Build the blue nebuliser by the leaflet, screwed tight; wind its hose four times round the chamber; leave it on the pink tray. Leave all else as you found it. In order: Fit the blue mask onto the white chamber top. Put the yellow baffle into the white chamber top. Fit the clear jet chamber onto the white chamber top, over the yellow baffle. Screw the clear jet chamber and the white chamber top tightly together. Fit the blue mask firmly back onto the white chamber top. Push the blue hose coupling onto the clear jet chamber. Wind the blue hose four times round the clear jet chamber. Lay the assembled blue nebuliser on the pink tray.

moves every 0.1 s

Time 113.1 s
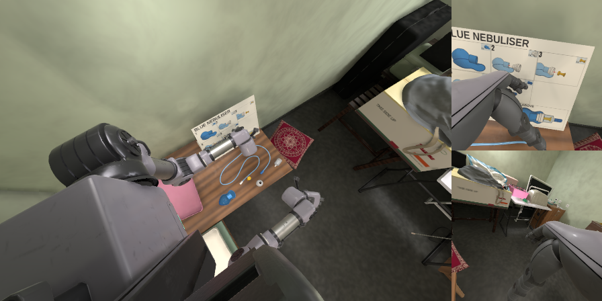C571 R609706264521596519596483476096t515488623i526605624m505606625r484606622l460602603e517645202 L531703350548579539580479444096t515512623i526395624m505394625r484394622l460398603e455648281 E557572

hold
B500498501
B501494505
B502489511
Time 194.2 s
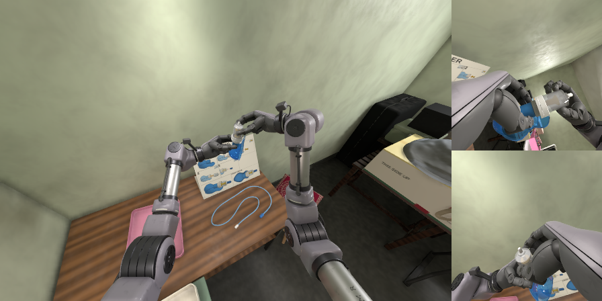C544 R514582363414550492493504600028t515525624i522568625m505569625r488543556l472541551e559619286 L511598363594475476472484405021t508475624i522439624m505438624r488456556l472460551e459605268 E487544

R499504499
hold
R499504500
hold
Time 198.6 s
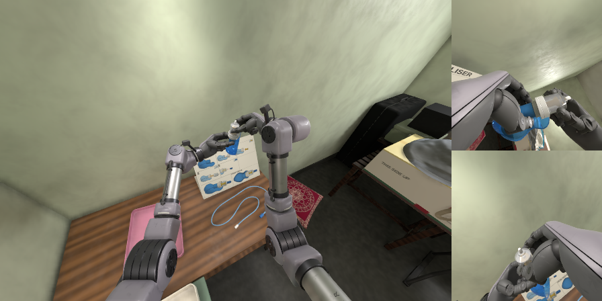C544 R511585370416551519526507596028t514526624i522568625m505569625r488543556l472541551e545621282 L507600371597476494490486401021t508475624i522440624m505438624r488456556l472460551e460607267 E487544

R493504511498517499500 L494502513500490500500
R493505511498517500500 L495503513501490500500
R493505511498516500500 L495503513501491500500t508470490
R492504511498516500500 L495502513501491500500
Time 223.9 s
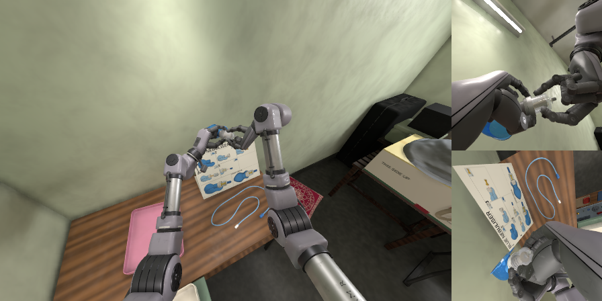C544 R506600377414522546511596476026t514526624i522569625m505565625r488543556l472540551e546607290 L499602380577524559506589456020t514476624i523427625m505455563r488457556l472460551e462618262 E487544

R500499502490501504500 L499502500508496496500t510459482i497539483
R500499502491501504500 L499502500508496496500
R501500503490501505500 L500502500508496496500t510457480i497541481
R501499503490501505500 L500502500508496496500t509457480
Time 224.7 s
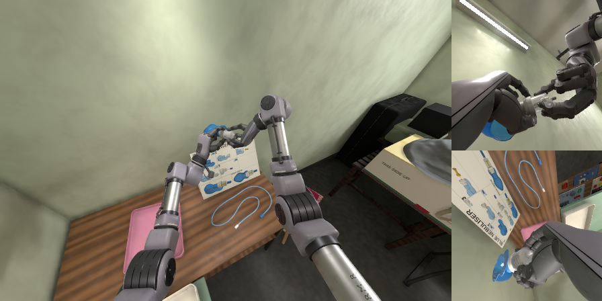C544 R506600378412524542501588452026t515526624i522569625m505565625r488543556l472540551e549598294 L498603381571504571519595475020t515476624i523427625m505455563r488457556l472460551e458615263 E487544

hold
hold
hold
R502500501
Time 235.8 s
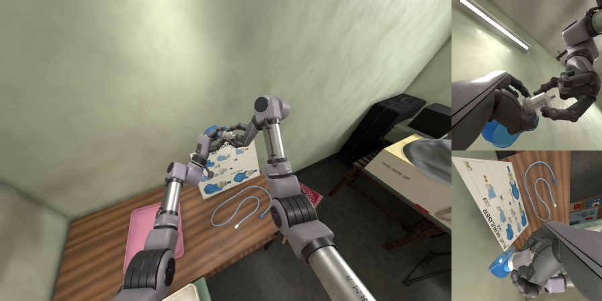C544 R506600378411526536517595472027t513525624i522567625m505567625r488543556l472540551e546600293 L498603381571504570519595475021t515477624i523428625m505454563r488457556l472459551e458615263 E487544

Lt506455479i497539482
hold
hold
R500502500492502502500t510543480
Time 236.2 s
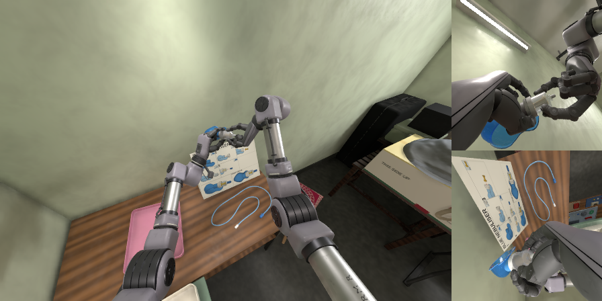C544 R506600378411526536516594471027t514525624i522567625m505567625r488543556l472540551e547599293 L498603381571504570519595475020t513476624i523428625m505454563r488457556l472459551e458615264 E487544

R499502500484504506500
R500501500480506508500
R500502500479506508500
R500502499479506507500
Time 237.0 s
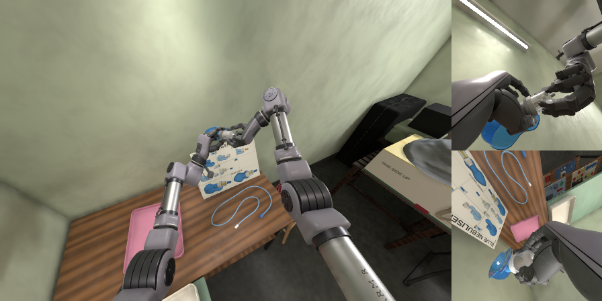C544 R506600378411527536496576435027t510525623i522566625m505567625r488543556l472540551e551587297 L498603381571505570519595474020t515475624i523427625m505454563r488457556l472459551e458615263 E487544

Rt516543480 Lt507458481i497541481
hold
Rt516540482i498481493m500478489
Rt516539483i498482493m500479489
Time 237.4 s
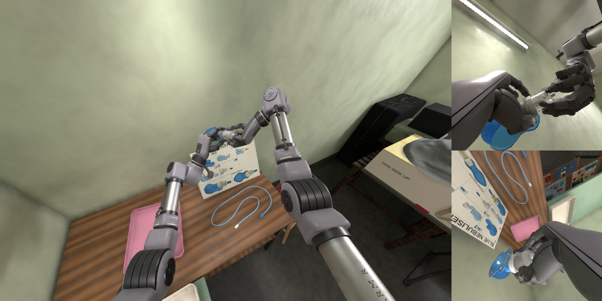C544 R506600378411527536497576436027t512525624i522567625m505567625r488543556l472540551e551587297 L498603381571505570519595474020t515475624i523427626m505454563r488457556l472459551e458615264 E487544

Rt516538484i498482494m500480490
Ri498483494
Rt513537485m500481491
hold
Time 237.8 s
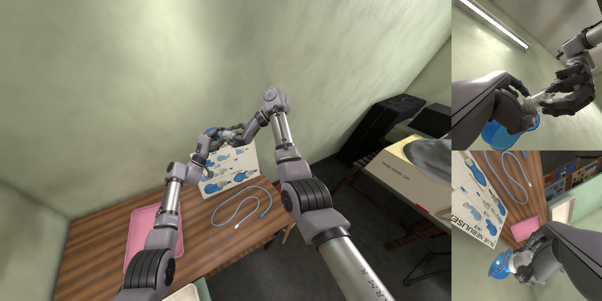C544 R506600378411527536497577436027t514524624i522566625m505567625r488543556l472540551e551587297 L498603381571505570519595474020t516475624i523427626m505454563r488457556l472459551e458615264 E487544

Lt505462484i497538484
Ri498484495 Lt504467488i498529491m500502504
Rt513537485 Lt501491500i500505501m500503523r500500501l500501501
Lt500513503i501485502m500485549r500502505l500502503
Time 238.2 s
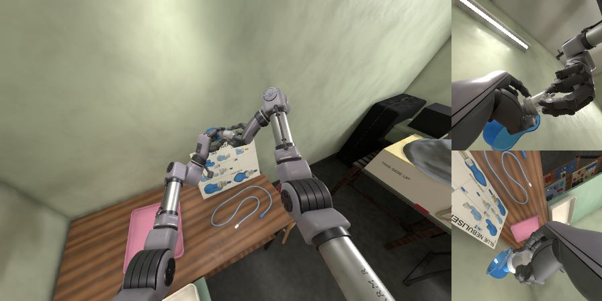C544 R506600378411527537496576436027t520524624i522567625m505565625r488543556l472540551e551587297 L498603381571505570519595474020t516477625i523426627m505459578r488457557l472460551e458615264 E487544

Lt500532501i502475500m500453555r500503507l500501504
Rt502537485i498483494m500486492 Lt499529499i503470497m500444537r500501506l500500506
Rt495535486i498481493m500487493 Lt500520497r500501506l500501505
Rt493534487 Lt500510497m500480500l500501504
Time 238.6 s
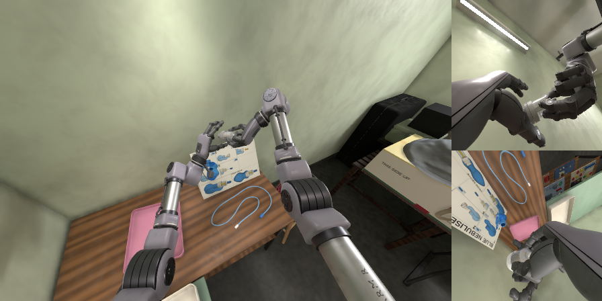C544 R506601378411527536497576435025t526526624i522568625m505564624r488543556l472540551e551587297 L498602381571504570519595475094t516508624i526396625m505403626r489460565l473461558e458615264 E487544

Lm500488499l500502502
hold
Rt497534487
hold
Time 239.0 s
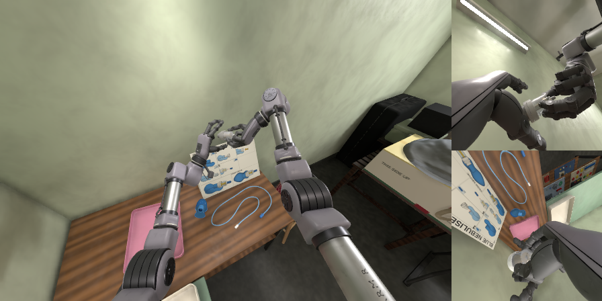C544 R506601378411527536497576435027t520525624i522568625m505565624r488543556l472540551e551586297 L498603381571504570519595475096t515512623i526395625m505394625r489460566l473463559e458615264 E487544

hold
Ri499482494
hold
hold
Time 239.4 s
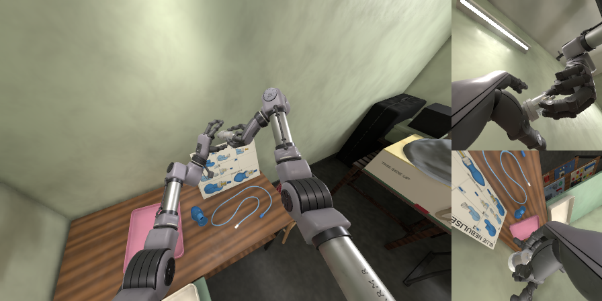C544 R506601378411527536497576435027t518525624i522568625m505566624r488543556l472540551e551586297 L498603381571504570519595475096t515512623i526395625m505394625r489460566l473463559e458615264 E487544

hold
Rt500535486
hold
hold
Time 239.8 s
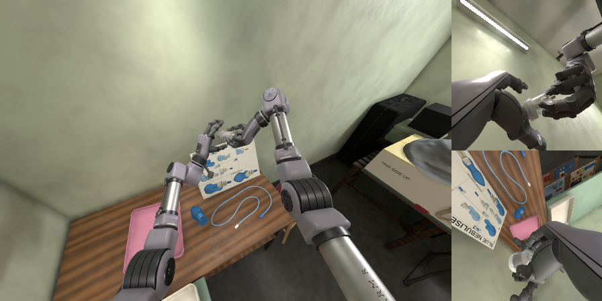C544 R506601378411527536497576435027t516525624i522568625m505567625r488543556l472540551e551586297 L498603381571504570519595475096t515512623i526395625m505394625r489460566l473463559e458615264 E487544

hold
hold
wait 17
Rt504534487i499483495m500482492
hold
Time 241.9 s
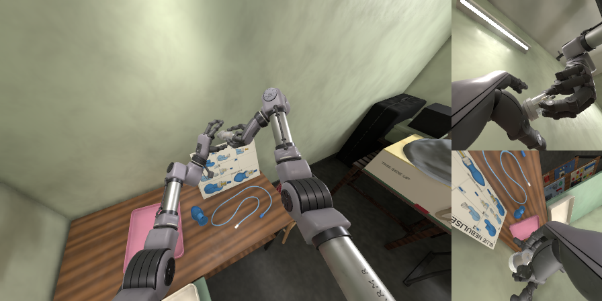C544 R506601378411527536497576435027t515525624i522568625m505567625r488543556l472540551e551586297 L498603381571504570519595475096t515512623i526395625m505394625r489460566l473463559e458615264 E487544

hold
hold
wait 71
Rt505534487m500483493
hold
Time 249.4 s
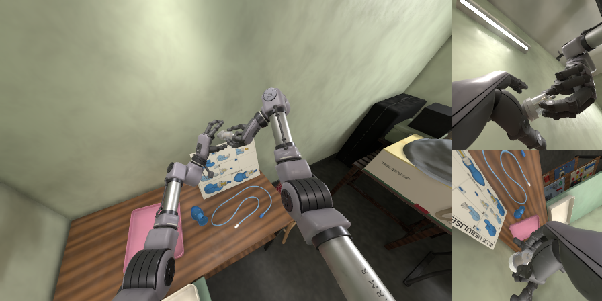C544 R506601378411527536497576435027t516525624i522568625m505567625r488543556l472540551e551586297 L498603381571504570519595475096t515512623i526395625m505394625r489460566l473463559e458615264 E487544

hold
hold
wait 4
Rt502534486i499482494
hold
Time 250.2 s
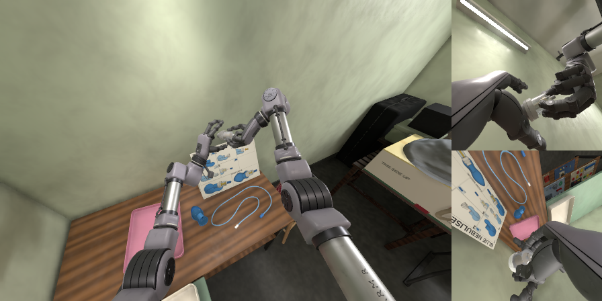C544 R506601378411527536497576435027t517525624i522568625m505567625r488543556l472540551e551586297 L498603381571504570519595475096t515512623i526395625m505394625r489460566l473463559e458615264 E487544

hold
hold
hold
hold
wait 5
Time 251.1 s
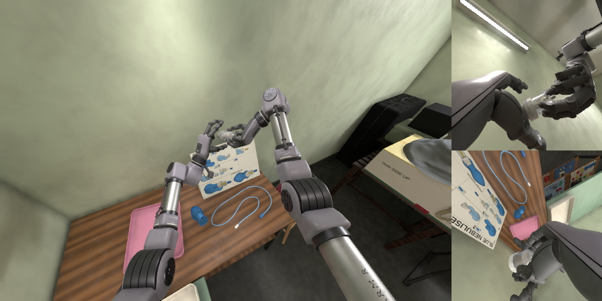C544 R506601378411527536497576435027t516525624i522568625m505567625r488543556l472540551e551586297 L498603381571504570519595475096t515512623i526395625m505394625r489460566l473463559e458615264 E487544

L490501490500500501500t500496501i500501500m500502500
L480502479500501502500t500490502i500504501m500505500
L476509474499502505500t500487502i499507501m500508501
L483515478497505509500t500487501i499509501m500510501
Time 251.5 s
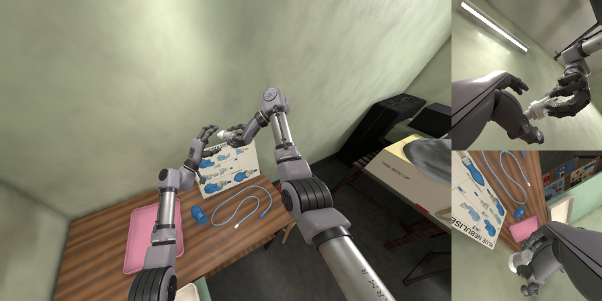C544 R506601378411527536497575435027t515525624i522568625m505567625r488543556l472540551e551586297 L491605373572509569514596474086t515501625i525401626m505400625r489460566l473463559e458626256 E487544

L491528485495509515500t500489500i499510500m500511500
L497540490492512520500t500490500i499510500m500511500
L498550491489513524500t499496500i499510500m500511500
L496553490486514526500t499496500i499509500m500505500
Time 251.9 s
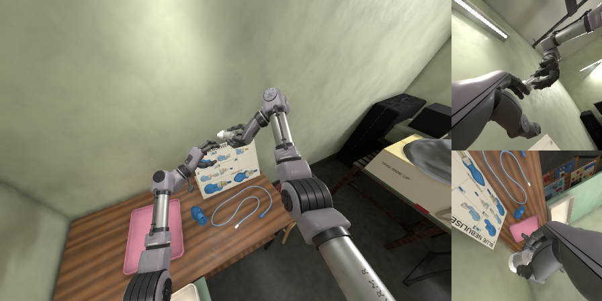C544 R506601378411527536497576435027t515525624i522568625m505567625r488543556l472540551e551586297 L490623368576538553481591462062t515491625i524414626m505414626r489460566l473463559e455629254 E487544

L490554488483514526500i500503500m500505500
L484553486481513525500t500501500i500499500m500501500
L478552482479511525500t501488499i500505500m500508499r500499498l500500499
L473549478478510524500t500499500i500501500m500502500r500499500l500500501
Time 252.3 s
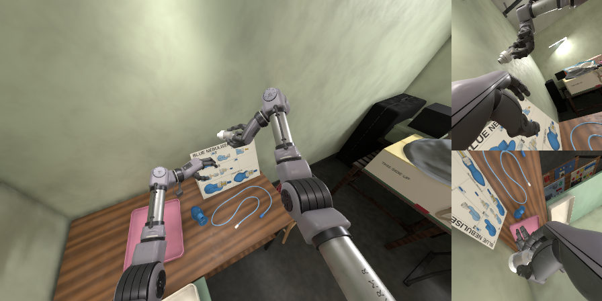C544 R506601378411527536496576435027t515525624i522568625m505567625r488543556l472540551e551586297 L482647360563573525446565447051t515485624i524418626m505420625r489460565l473463559e451624258 E487544

L467545475476509524500t501490499i500505499m500506499r500500499l500499500
R500500500 L463540473475508523500t500505500i500499499m500498500r500500501l500500501
L460534471475506523500t500504500i500499500
L458530469475504522500
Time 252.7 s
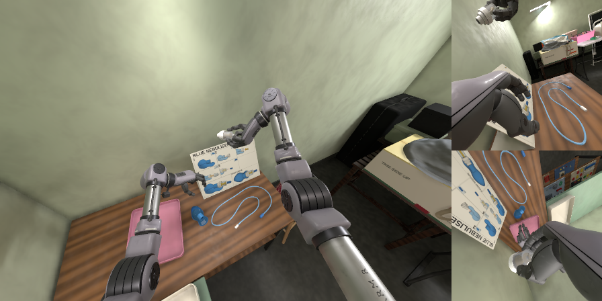C544 R506601378411527536496576435027t515525624i522568625m505567625r488543556l472540551e551587297 L466663347538592491426524438054t515487624i524418625m505419625r489460566l473463560e447619261 E487544

L468520477482503516500
L485508489491502508500
hold
hold
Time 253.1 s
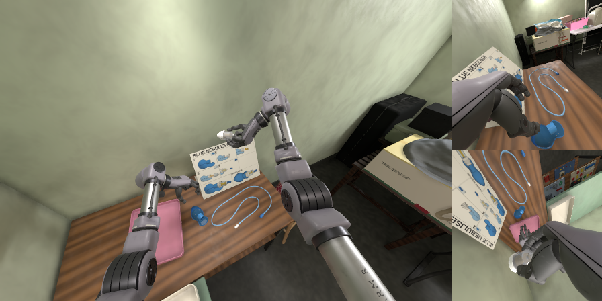C544 R506601378411527536497576435027t515525624i522568625m505567625r488543556l472540551e551587297 L459667342528594479423508437055t515488624i524418626m505418625r489460566l473463560e446616262 E487544

hold
L500500501
R500501500 L500501501
R500506500e500505500 L500506500e500506500
